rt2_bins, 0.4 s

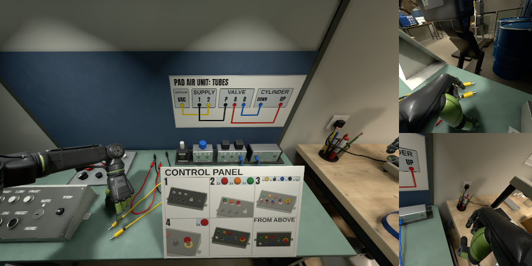R 357 -503 309, 20 21 -96, 71 -71 -1, 11, tips 17 28 106, 17 66 107, 6 44 74, -10 40 66, -21 39 60. L 329 327 37, -38 30 -87, 62 79 0, 51, tips 16 -2 124, 15 -92 125, 6 -44 75, -10 -40 66, -21 -39 59. Base. Head 0 37. Camera 109 -1 576, 80 1 -60, 1 -100 0

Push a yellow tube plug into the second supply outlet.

0 128 128 128 128 128 128 224 128 128 128 128 128 128 128 128 128 128 128 128 128 128 128 128 128 124 128 128 128 118 128 128 128 128 128 128 128 128 128 128 128 128 128 128 128 128 128 128 128 128
